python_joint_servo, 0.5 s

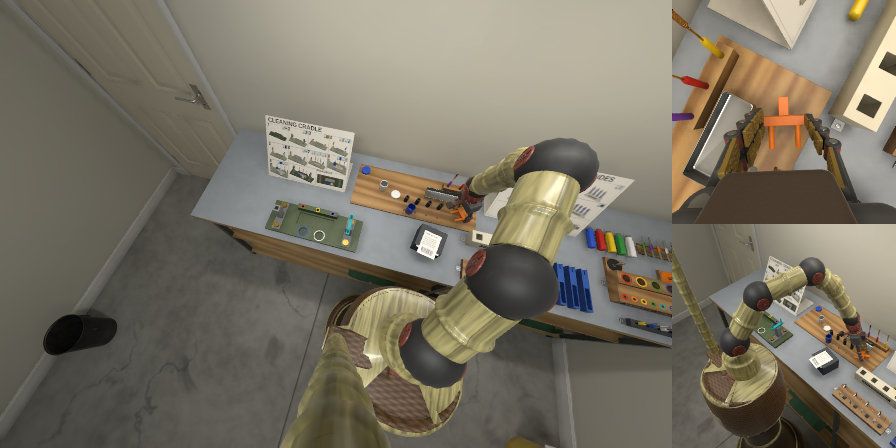R joints 14 38 35 81 -44 18 85, 653 -216 63, 17 -26 -95, -85 -53 0, 65. Torso joints 409. Base. Camera 39 206 1016, 37 12 -92, 31 -95 0
arm.servo_j([0.245, 0.665, 0.606, 1.407, -0.771, 0.308, 1.490])
arm.gripper.move(0.065)
torso.move(0.409)
base.move(0.000, 0.000, 0.000)

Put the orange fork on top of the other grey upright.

arm.servo_j([0.092, 0.486, 0.545, 1.603, -0.470, 0.427, 1.443])
arm.gripper.move(0.054)
